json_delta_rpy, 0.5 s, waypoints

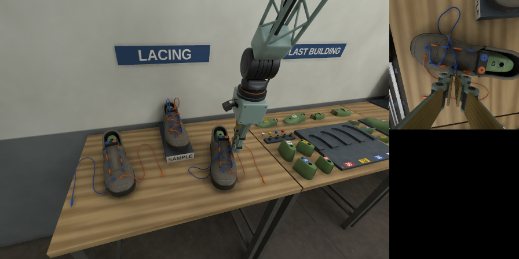R 785 -157 125, 10 -2 -99, 96 -24 10, 5. Camera 305 176 585, 79 -25 -56, -28 -96 3

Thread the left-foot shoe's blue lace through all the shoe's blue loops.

{"arm": {"position": {"x": -8.2, "y": -44.0, "z": 10.8}, "rotation": {"roll": -0.1, "pitch": 0.0, "yaw": -1.0}, "grip": 0.00}}
